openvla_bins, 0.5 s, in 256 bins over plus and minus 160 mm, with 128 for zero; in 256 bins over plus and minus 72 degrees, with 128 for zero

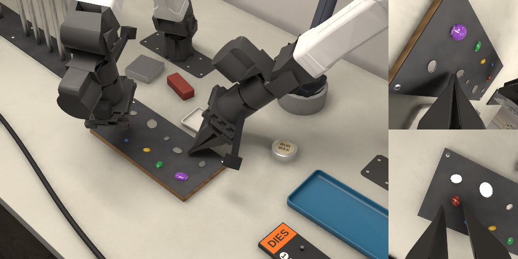R -139 -44 1139, 8 58 81, 99 5 -13, 26. L -3 35 1095, -63 45 63, -74 -59 -33, 0. Camera 816, -1 -72 -69

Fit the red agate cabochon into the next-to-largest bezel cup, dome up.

128 131 134 129 126 127 76 128 125 126 128 128 129 0
